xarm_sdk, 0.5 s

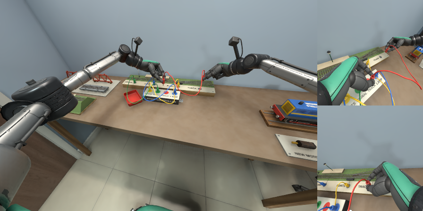R 756 -72 120, 6 74 -67, 98 -17 -11, 1, tips 11 35 124, 17 57 126, 7 45 63, -10 43 56, -22 42 51. L 676 143 131, -34 -66 -67, -92 38 10, 2, tips 12 -33 125, 16 -57 126, 7 -44 65, -10 -42 58, -22 -41 53. Base. Head 15 31. Camera 184 23 417, 70 22 -68, 25 -97 -6
right.set_servo_cartesian([755.6, -71.6, 119.6, -170.8, -47.1, 73.2])
right.set_gripper_position(9)
right.move_thumb(10.7, 34.8, 124.3)
right.move_index(16.5, 56.9, 125.7)
right.move_middle(6.7, 44.6, 63.3)
right.move_ring(-10.3, 43.2, 56.2)
right.move_little(-22.3, 42.1, 50.7)
left.set_servo_cartesian([676.4, 142.7, 130.8, 171.1, -47.5, -105.6])
left.set_gripper_position(20)
left.move_thumb(12.2, -33.1, 124.5)
left.move_index(16.0, -56.7, 126.0)
left.move_middle(6.5, -44.0, 65.3)
left.move_ring(-9.8, -42.0, 57.6)
left.move_little(-22.0, -41.1, 52.8)
base.move(0.0, 0.0, 0.0)
head.move(14.7, 30.8)

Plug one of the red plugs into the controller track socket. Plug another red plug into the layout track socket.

right.set_servo_cartesian([771.1, -66.8, 73.6, -170.4, -48.6, 72.7])
right.set_gripper_position(0)
right.move_thumb(15.5, 43.8, 121.4)
right.move_index(16.6, 49.2, 122.8)
right.move_middle(6.7, 45.6, 62.3)
right.move_ring(-10.3, 43.2, 55.2)
right.move_little(-22.0, 42.2, 50.5)
left.set_servo_cartesian([688.1, 131.5, 84.2, 171.1, -49.3, -105.7])
left.set_gripper_position(0)
left.move_thumb(13.8, -42.4, 122.5)
left.move_index(17.7, -48.3, 124.2)
left.move_middle(6.5, -45.0, 63.3)
left.move_ring(-9.8, -43.0, 56.6)
left.move_little(-21.5, -42.1, 51.1)
base.move(0.1, 0.0, 0.0)
